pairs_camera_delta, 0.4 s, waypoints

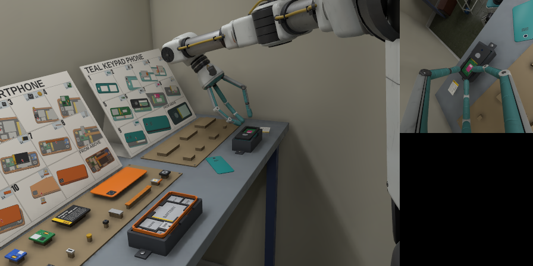R 136 -45 1177, 61 79 -1, -71 56 43, 35, tips 0 -24 200, 20 12 199, -21 12 200. Base. Camera 431, -4 -94 -33

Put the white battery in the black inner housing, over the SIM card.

position x=+34 y=-16 z=+24 rotation rx=+0.4 ry=-29.4 rz=-10.4 grip=+1 thumb thumb_x=+0 thumb_y=+0 thumb_z=+0 index index_x=+0 index_y=+0 index_z=+0 middle middle_x=+0 middle_y=+0 middle_z=+0 | base forward=+0 left=+0 turn_left=+0.0
